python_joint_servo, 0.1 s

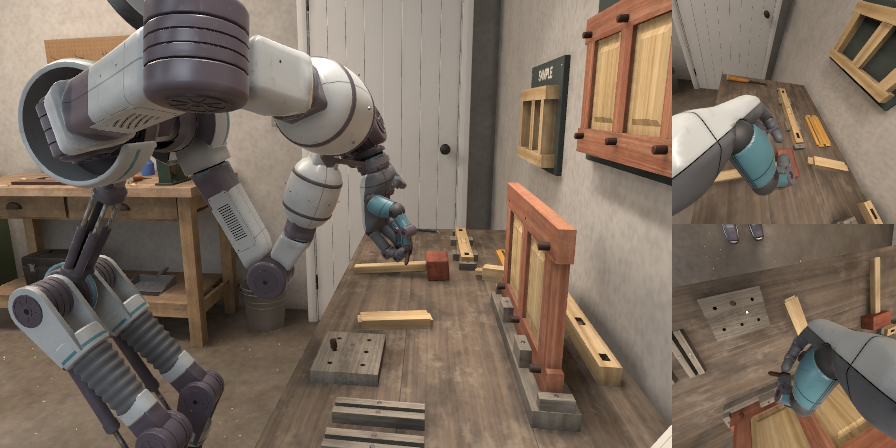R joints 133 41 -109 121 72 -75 -46, 677 -137 207, 64 -48 -59, -25 60 -76, 0, tips 25 42 135, 28 69 136, 9 56 78. L joints 49 5 -2 139 -28 -115 89, 646 302 258, 73 -13 -68, -2 -98 18, 12, tips 24 -35 133, 26 -81 136, 9 -54 93. Torso joints 413. Base. Camera 709 -1045 466, -18 96 -22, 98 18 -2
right.servo_j([2.315, 0.712, -1.894, 2.106, 1.257, -1.301, -0.800])
right.gripper.move(0.000)
right.move_thumb(0.025, 0.042, 0.135)
right.move_index(0.028, 0.069, 0.136)
right.move_middle(0.009, 0.056, 0.078)
left.servo_j([0.856, 0.086, -0.032, 2.419, -0.487, -2.008, 1.554])
left.gripper.move(0.012)
left.move_thumb(0.024, -0.035, 0.133)
left.move_index(0.026, -0.081, 0.136)
left.move_middle(0.009, -0.054, 0.093)
torso.move(0.413)
base.move(0.000, 0.000, 0.000)

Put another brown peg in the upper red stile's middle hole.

right.servo_j([2.319, 0.739, -1.894, 2.121, 1.239, -1.251, -0.967])
right.move_thumb(0.027, 0.054, 0.130)
right.move_index(0.030, 0.058, 0.129)
right.move_middle(0.009, 0.055, 0.079)
left.servo_j([0.857, 0.087, -0.032, 2.419, -0.489, -2.009, 1.554])
left.move_thumb(0.025, -0.036, 0.133)
left.move_middle(0.009, -0.054, 0.092)
base.move(0.000, 0.000, 0.001)
